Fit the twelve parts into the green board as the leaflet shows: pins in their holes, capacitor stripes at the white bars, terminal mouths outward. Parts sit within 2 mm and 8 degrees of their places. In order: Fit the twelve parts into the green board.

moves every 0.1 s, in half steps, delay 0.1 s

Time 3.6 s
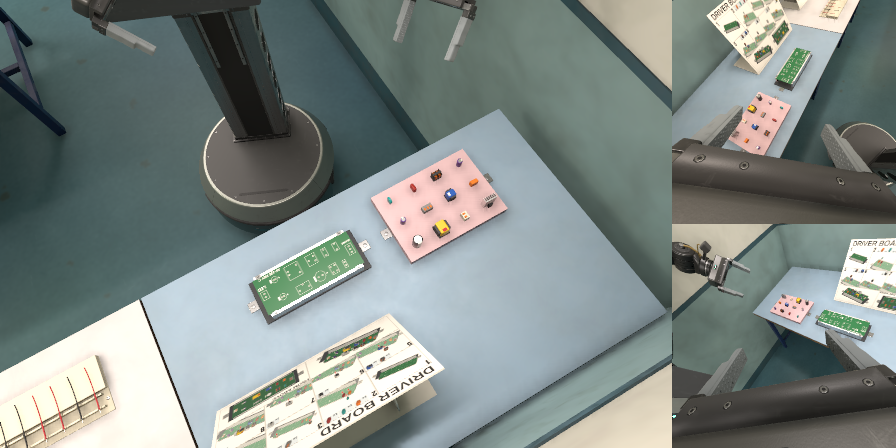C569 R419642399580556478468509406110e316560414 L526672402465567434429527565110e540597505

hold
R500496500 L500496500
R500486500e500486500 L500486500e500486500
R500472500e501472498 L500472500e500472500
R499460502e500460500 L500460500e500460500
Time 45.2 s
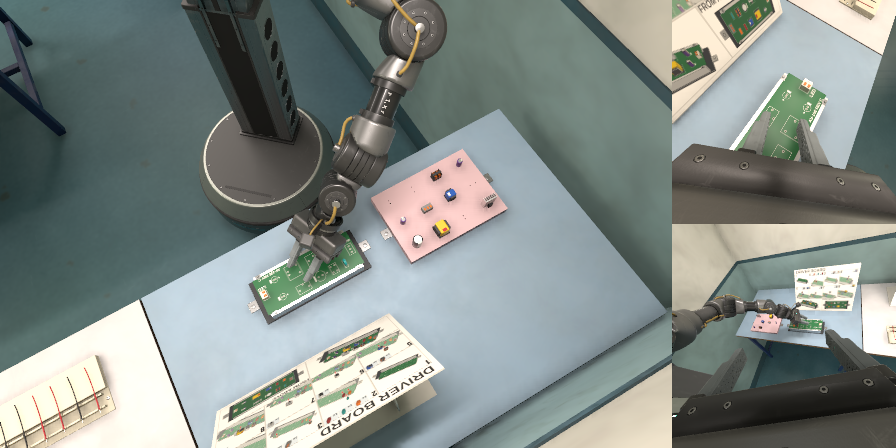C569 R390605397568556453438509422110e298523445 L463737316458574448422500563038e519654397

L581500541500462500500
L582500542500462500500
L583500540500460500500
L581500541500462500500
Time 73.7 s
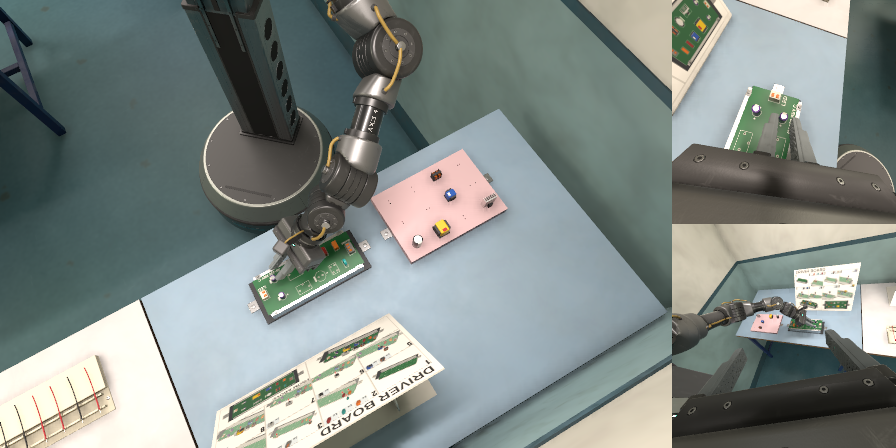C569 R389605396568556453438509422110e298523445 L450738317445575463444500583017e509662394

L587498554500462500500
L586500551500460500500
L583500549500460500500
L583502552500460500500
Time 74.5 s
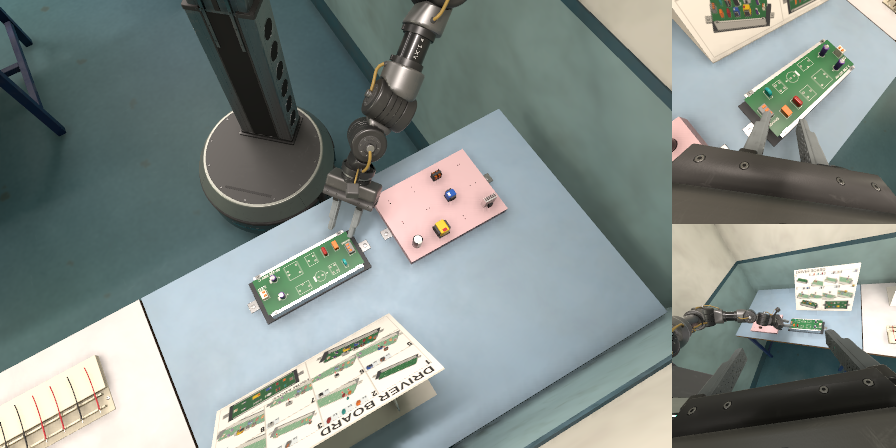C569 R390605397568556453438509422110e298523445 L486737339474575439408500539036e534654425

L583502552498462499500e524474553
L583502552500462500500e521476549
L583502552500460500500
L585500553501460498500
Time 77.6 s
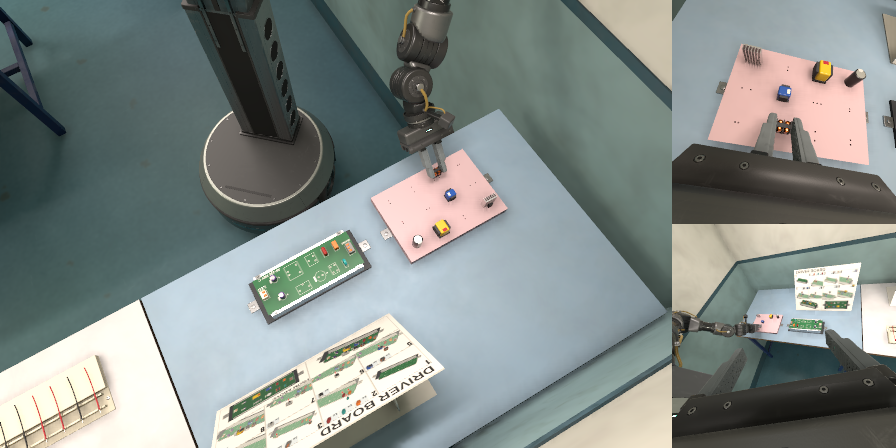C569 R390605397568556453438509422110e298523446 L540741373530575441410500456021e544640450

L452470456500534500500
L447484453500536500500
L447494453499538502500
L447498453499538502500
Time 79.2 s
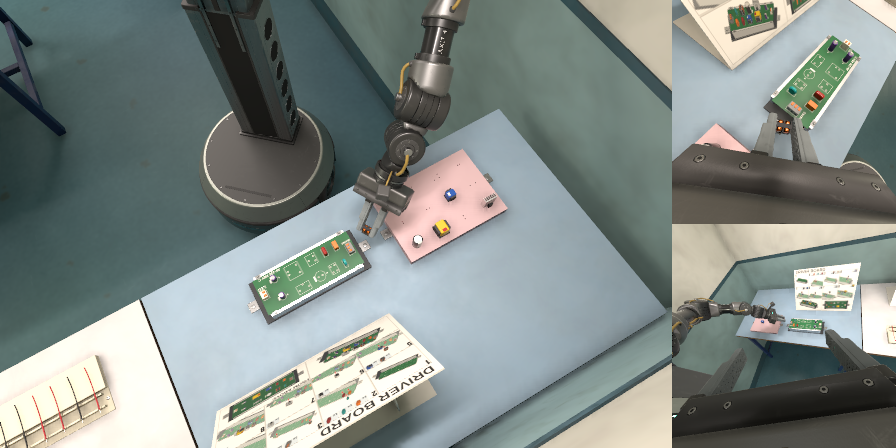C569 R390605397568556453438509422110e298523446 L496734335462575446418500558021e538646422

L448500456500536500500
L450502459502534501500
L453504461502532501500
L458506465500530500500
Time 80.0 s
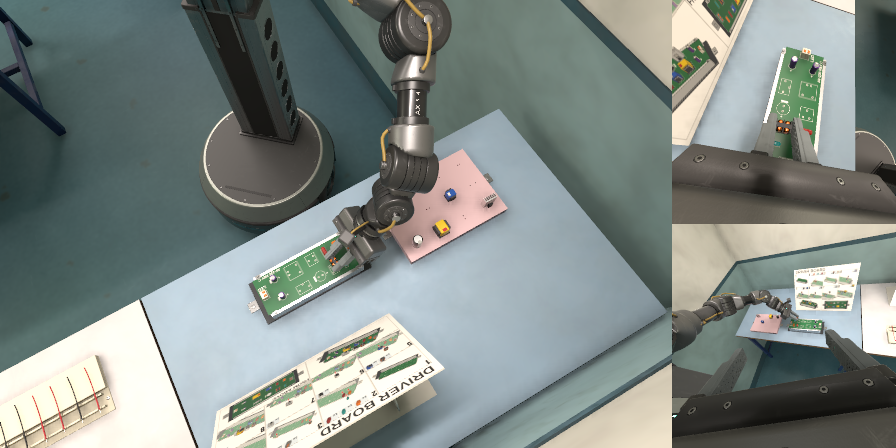C569 R390605397568556453438509422110e298523446 L478737319442575468451500587021e519653396

L500516500498500499500
hold
hold
hold
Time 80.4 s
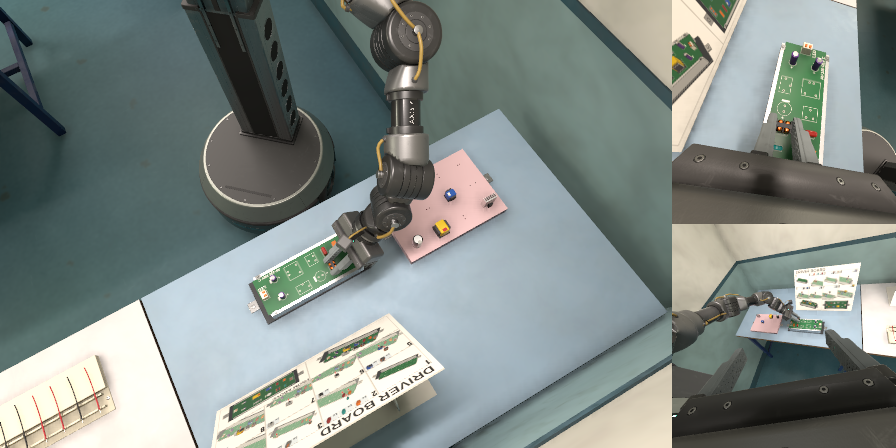C569 R390605397568556453438509422110e298523446 L477741319442575468453500588021e516655394

L498504499
L498506499
L498506499
L500506500
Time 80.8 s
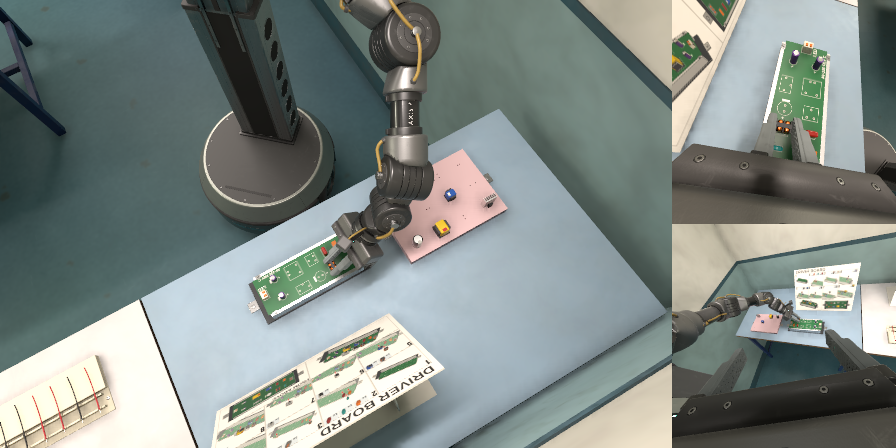C569 R390605397568556453438509422110e298523446 L477742319442575468453500588021e516655394

L500506500
L500504500
L499506502
L499508502
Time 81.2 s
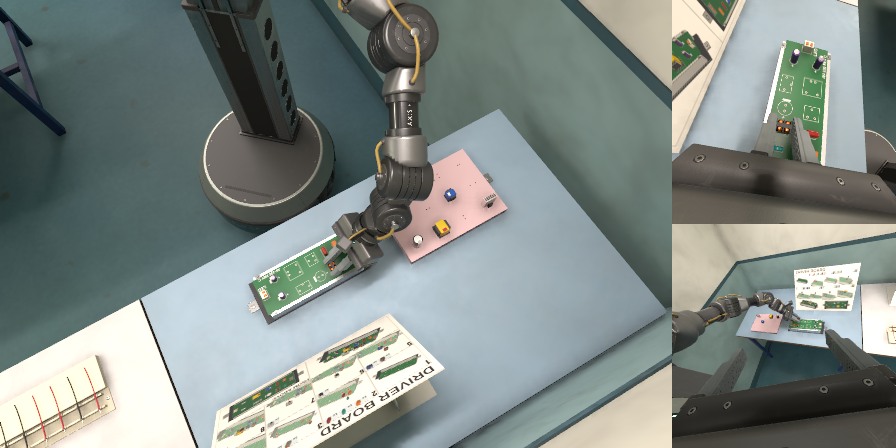C569 R390604397568556453438509422110e298523446 L477742319442575468453500588021e515656394

hold
hold
hold
L501506503
hold
hold
hold
L501508503
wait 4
L501506503
L502506504
L501506506
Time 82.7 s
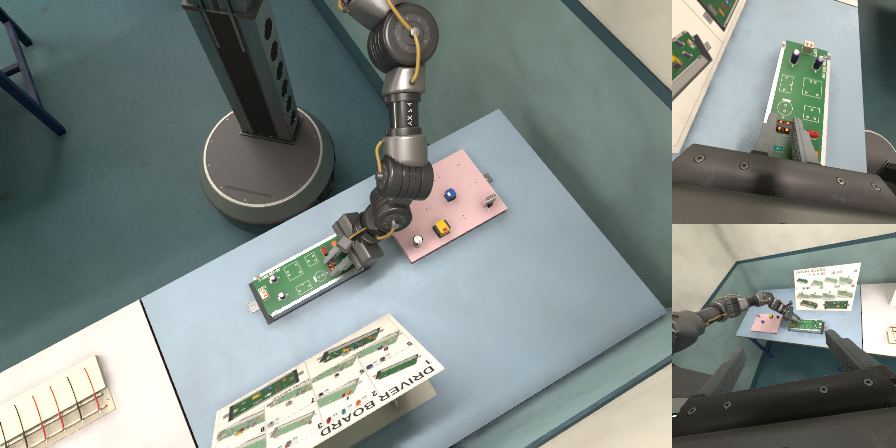C569 R390605397568556453438509422110e298523446 L477742319441574468453501588021e515656394

hold
L502508504
hold
L499502502
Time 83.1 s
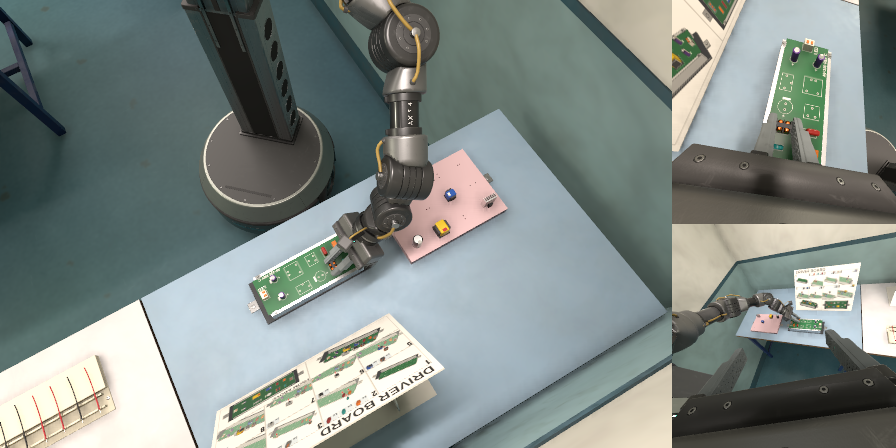C569 R390605397568556453438509422110e298523446 L478743319442575468452501588021e515656394

hold
hold
L499504502
L499506502502502501510
L499506502502502501506
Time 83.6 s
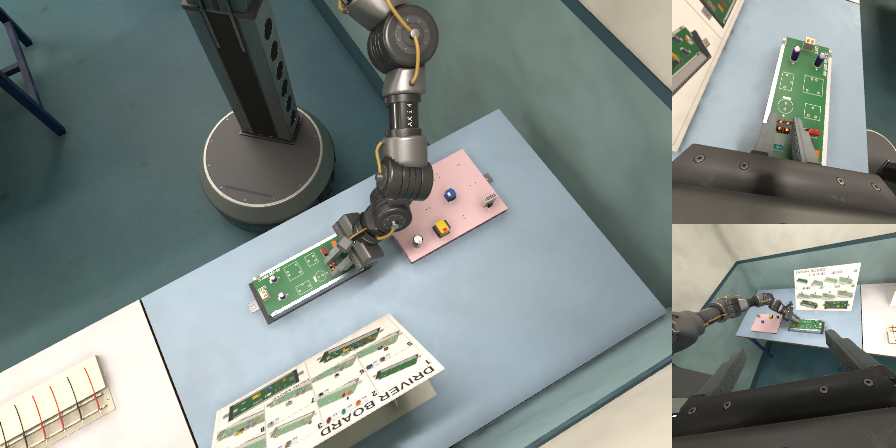C569 R390605397568556453438509422110e298523446 L478743319442575468452501588021e515656394

L500504500500500500500
hold
hold
hold
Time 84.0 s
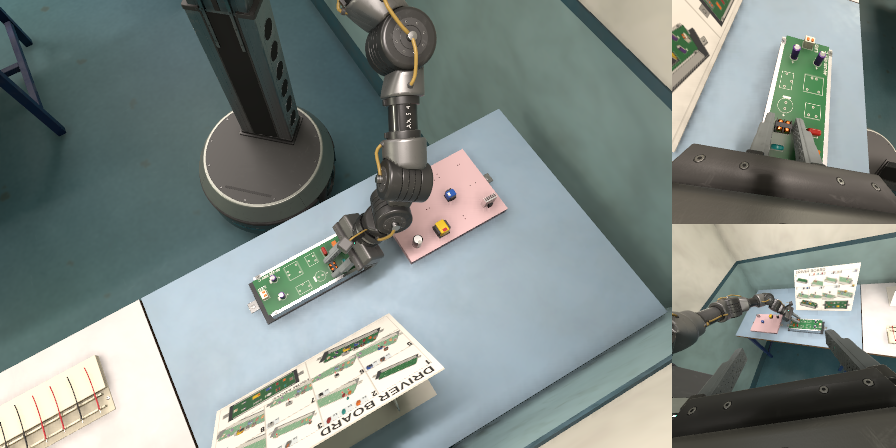C569 R390605397568556453438509422110e298523446 L477744319441575469453500588027e514656393

L501496503
L502480501500498500500
L505462503500492500500
L515466510500480500500
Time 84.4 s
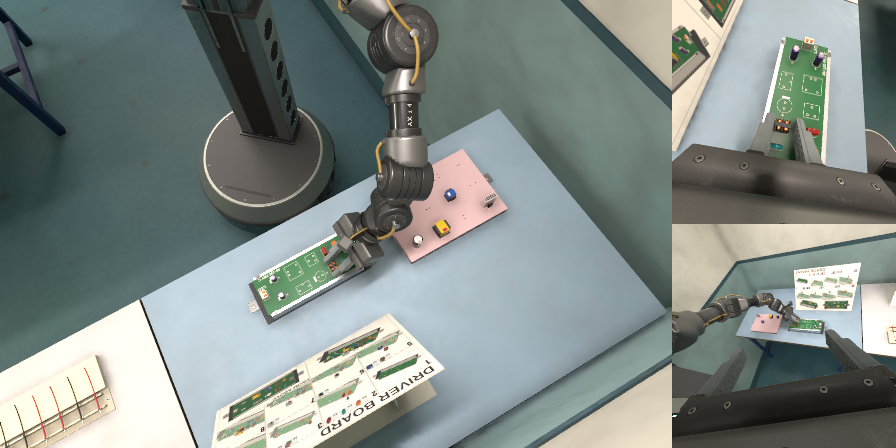C569 R390605397568556453438509422110e298523446 L478742319442575468452500588027e516655394

L527480514500468500511
L530490516500462500500
L530492516500462500500e533504561
L530496516500462500500
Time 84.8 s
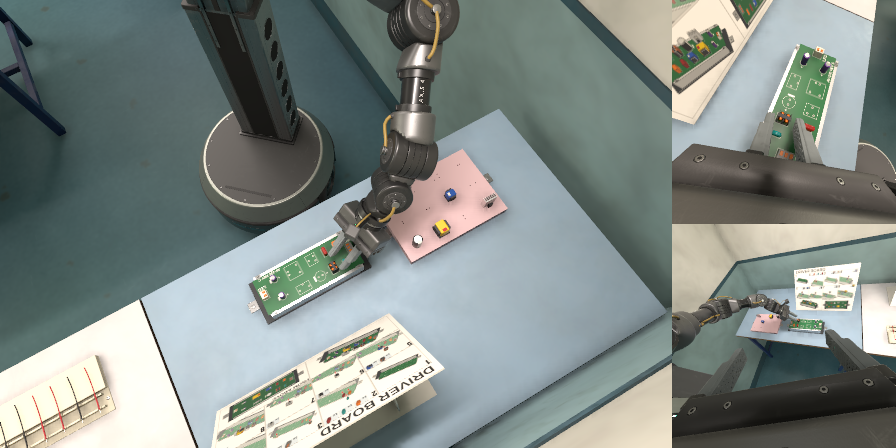C569 R390605397568556453438509422110e298523446 L482737322450575457436500576034e525654405

L533498516500460500500
L530498516499462502500
L530500516499462502500
L532500517498462499500
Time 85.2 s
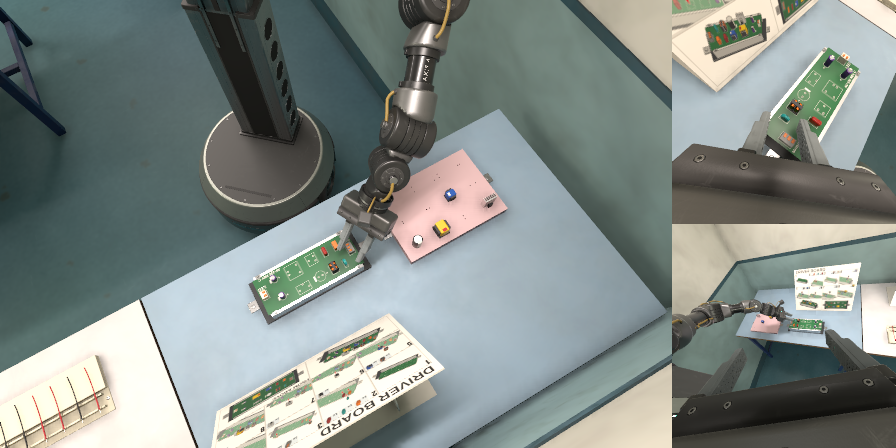C569 R390605397568556453438509422110e298523446 L489737325463575445417500555038e531654416

L532500517498460499500
L532500517500460500500
L531502519500462500500
L532500517500462500500
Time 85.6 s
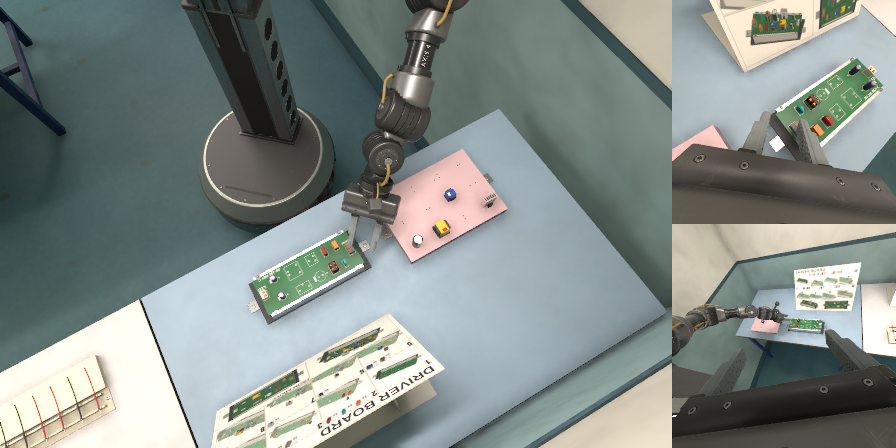C569 R390605397568556453438509422110e298523446 L496737329480575437404500529038e533655423

L531500519500460500500
L532500517500460500500
L531502519500460500500
L532500517498462499500e491520522
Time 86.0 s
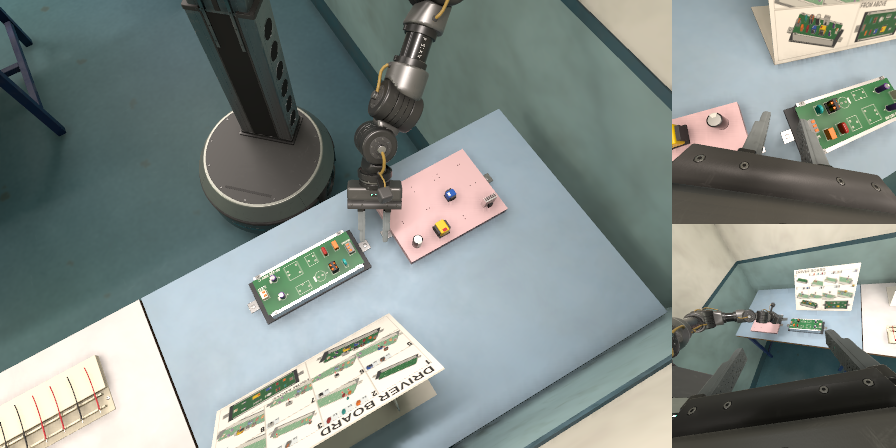C569 R390605397568556453438509422110e298523446 L502737333499575434400499501038e534656429

L531500519499462497500e489522521
L531500519501460498500
L532500517500460500500
L531500519500462500500
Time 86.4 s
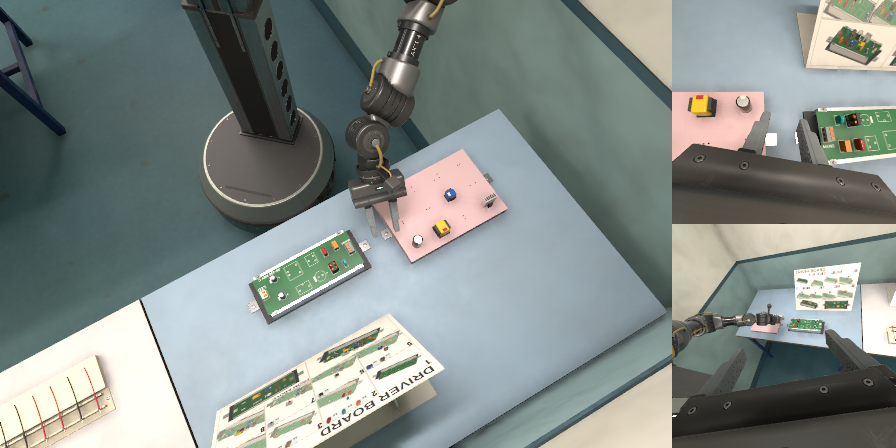C569 R390605397568556453438509422110e298523445 L509737337518575436404500473038e532660433

L531500519500462500500
L531500519500460500500
L531500519500462500500
L531500519501462498500
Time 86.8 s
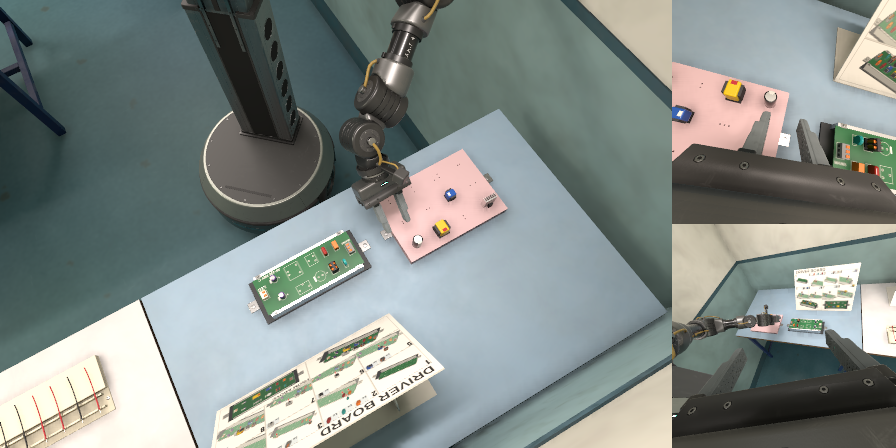C569 R390605397568556453438509422110e298523445 L516737341535575444416500446038e529664435

L532498520499460497500
L529500521500462500500
L531500519500462500500
L531500519500460500500
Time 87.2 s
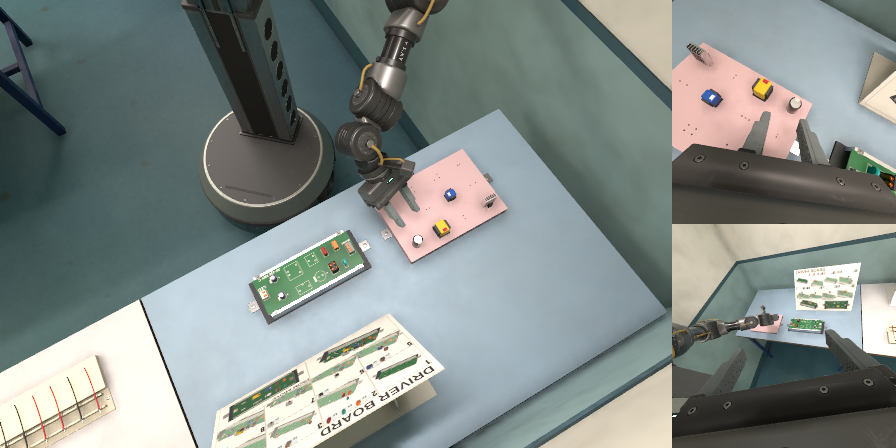C569 R390605397568556453438509422110e298523446 L522737345550575456434500425038e525668436

L531498519501460498500
L529500521501462498500
L529500521501462498500
L529500521500462500500
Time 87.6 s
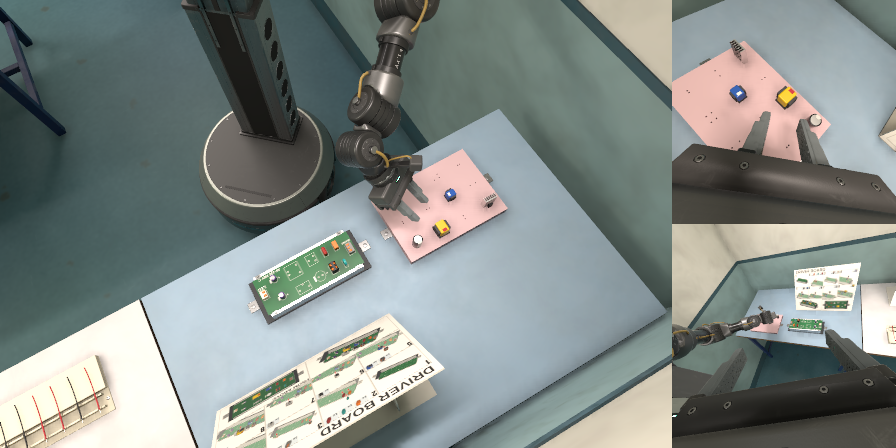C569 R390605397568556453438509422110e298523446 L529737349560575472458500409038e520673435

L529500521500460500500
L529500521500460500500
L529498521499462497500
L529500521501462498500
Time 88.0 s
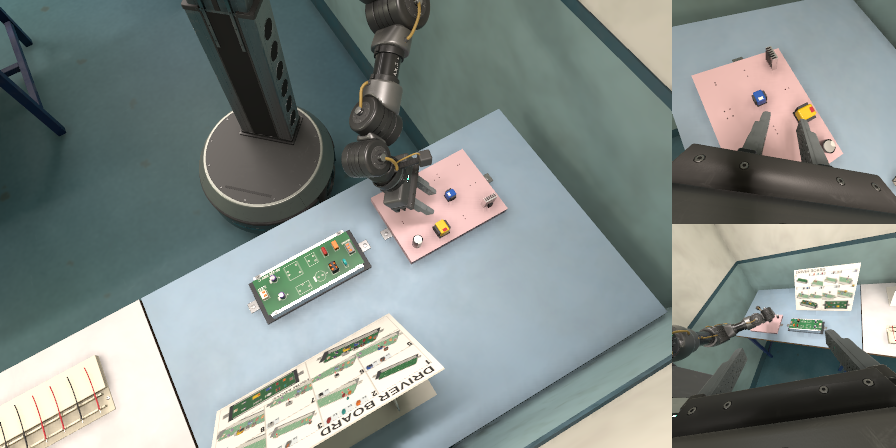C569 R390605397568556453438509422110e298523446 L535737354565575490486500401038e516676433

L529502521500460500500
L529504521500460500500
L528506522501462498500
L528506520501462498500
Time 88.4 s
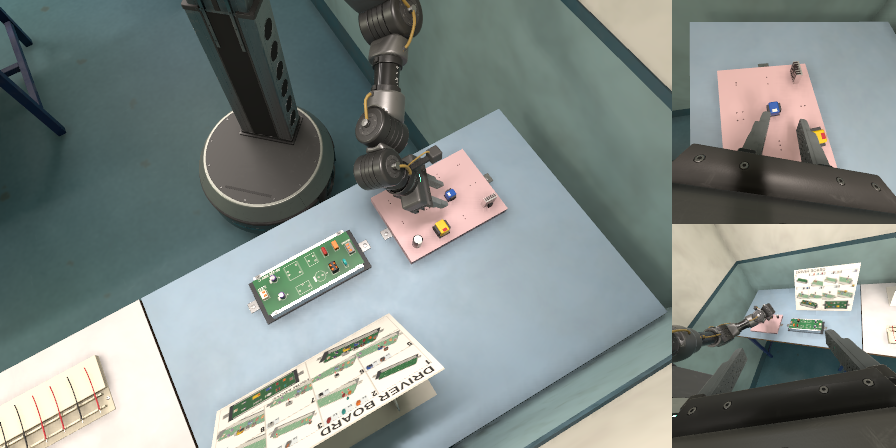C569 R390605397568556453438509422110e298523446 L541737358566575509514500401038e513678428

L526510519500464500500
L523514517500468500500
L518518516500474500500
L513526510500482500500
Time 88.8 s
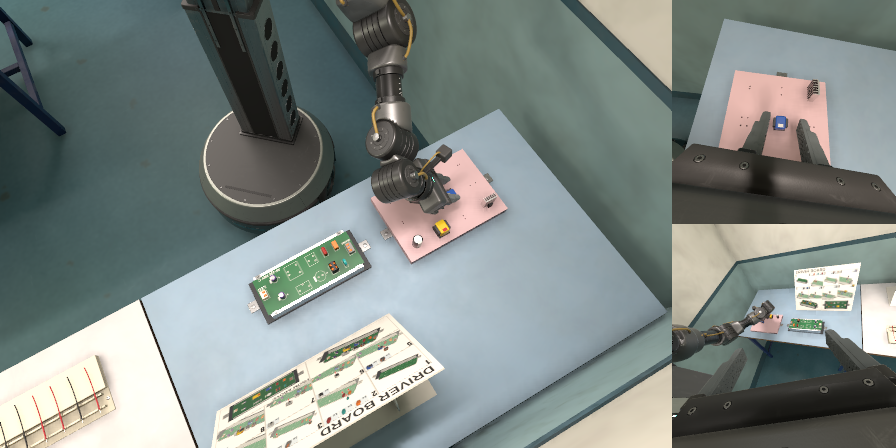C569 R390605397568556453438509422110e298523446 L547740362561575526539500408038e510679423

L507532504500490500500
L502530501
L499524502
hold
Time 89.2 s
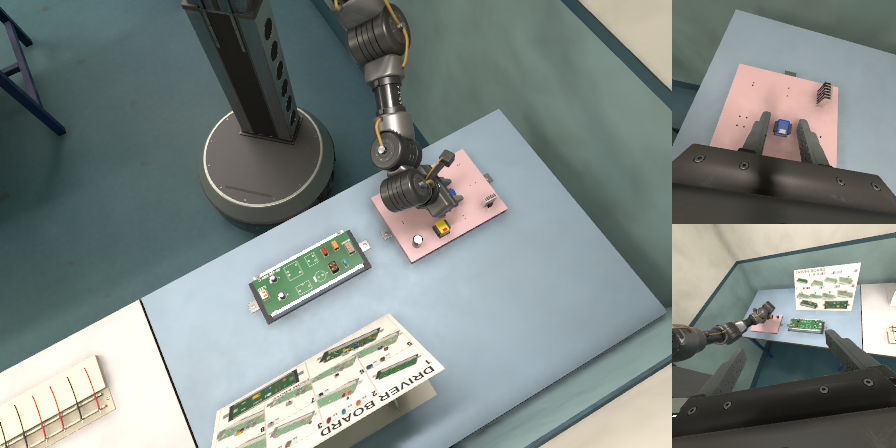C569 R390605397568556453438509422110e298523446 L549746364559575532547500412038e507679419

L500504500
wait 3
L500500500500500500462
hold
hold
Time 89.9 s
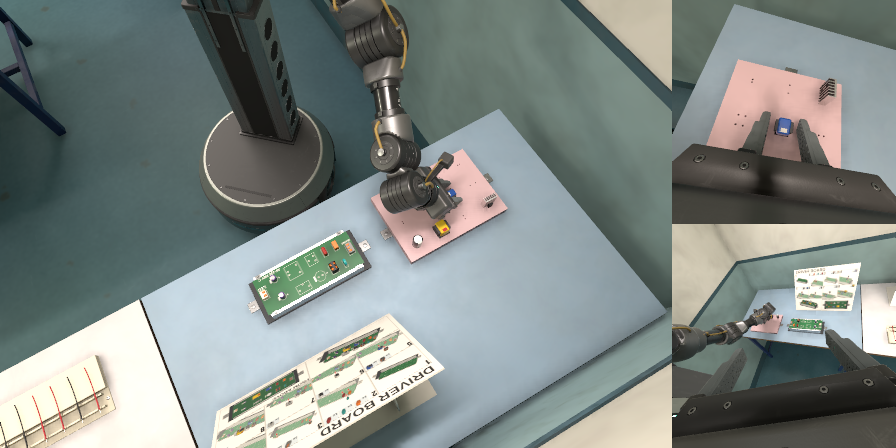C569 R390605397568556453438509422110e298523445 L549748364559575532547500412038e506680418

hold
hold
hold
L500492500
L500480500
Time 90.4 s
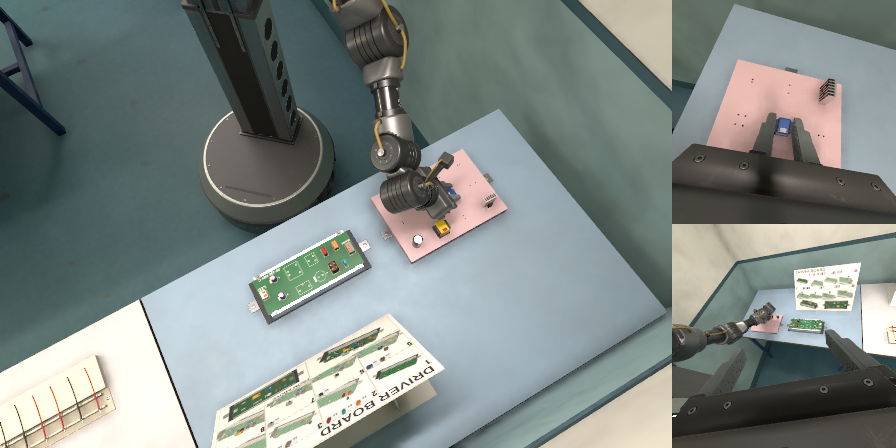C569 R390605397568556453438509422110e298523445 L549748364559575532547500412023e506680418

L495468497500504500500
L487458494500512500500
L482456491500522500500
L477462488501528498500
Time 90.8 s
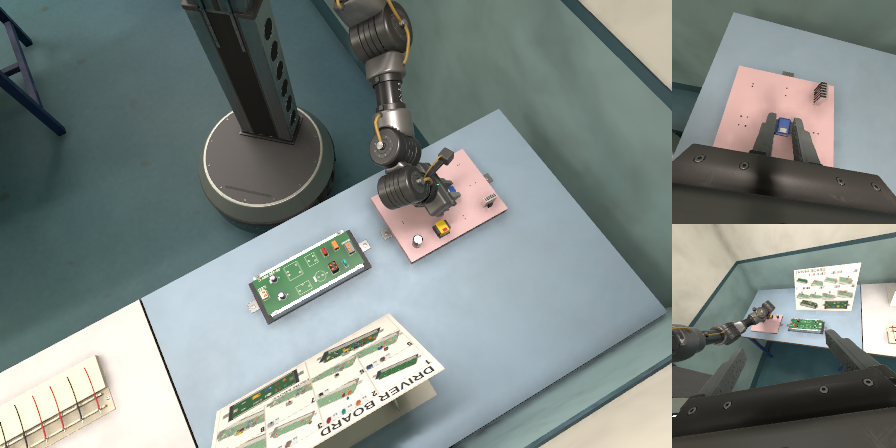C569 R390605397568556453438509422110e298523445 L548742363560575529543500410023e508679421

L472472485501532498500
L466480483500538500500
L467486482499538502500
L467492482500538500500
